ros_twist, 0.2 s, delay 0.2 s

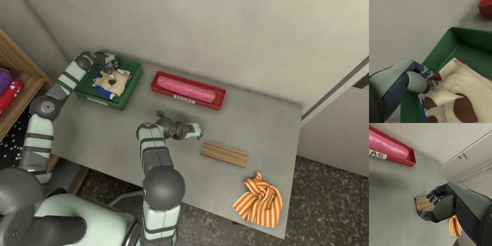R 483 -194 136, -1 0 -100, 63 -77 0, 33, tips 12 17 104, 18 62 105, 3 62 105, -11 62 102. L 729 308 55, 3 1 -100, -100 1 -3, 0, tips 12 -35 103, 18 -48 105, 3 -47 105, -11 -43 102. Base. Camera 177 -281 957, 39 15 -91, 34 -94 -1

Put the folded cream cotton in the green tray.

right_twist: {linear: {x: 0.000, y: 0.000, z: 0.000}, angular: {x: 0.00, y: 0.00, z: 0.00}}
right_gripper: {position: 0.033}
right_thumb: {thumb_x: 0.000, thumb_y: 0.000, thumb_z: 0.000}
right_index: {index_x: 0.000, index_y: 0.000, index_z: 0.000}
right_middle: {middle_x: 0.000, middle_y: 0.000, middle_z: 0.000}
right_ring: {ring_x: 0.000, ring_y: 0.000, ring_z: 0.000}
left_twist: {linear: {x: 0.012, y: 0.004, z: 0.005}, angular: {x: -0.04, y: -0.01, z: 0.00}}
left_gripper: {position: 0.014}
left_thumb: {thumb_x: 0.000, thumb_y: 0.009, thumb_z: 0.000}
left_index: {index_x: 0.000, index_y: -0.007, index_z: -0.001}
left_middle: {middle_x: 0.000, middle_y: -0.006, middle_z: 0.000}
left_ring: {ring_x: 0.000, ring_y: -0.011, ring_z: 0.000}
cmd_vel: {linear: {x: 0.000, y: 0.000}, angular: {z: 0.00}}
